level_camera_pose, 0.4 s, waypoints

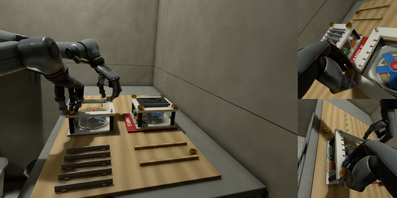R -261 235 561, 2 100 -1, 24 1 97, 24, tips 16 27 124, 25 67 124, 6 67 125, -13 40 61. L -164 234 736, -1 100 2, -97 -2 23, 26, tips 17 -25 123, 25 -68 125, 6 -68 125, -13 -40 63. Base. Camera 1171, 2 31 95, 100 -7 0
R435559390502600499524501597024t500500500i500500500m500500500r500500500 L459558434499600502403498523026t500500500i500500500m500500500r500500500 B500500500

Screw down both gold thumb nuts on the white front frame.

R435559390500600500448500585025i500501500r500500504 L459559434498600501415499447027t500501500m500501500r500500502
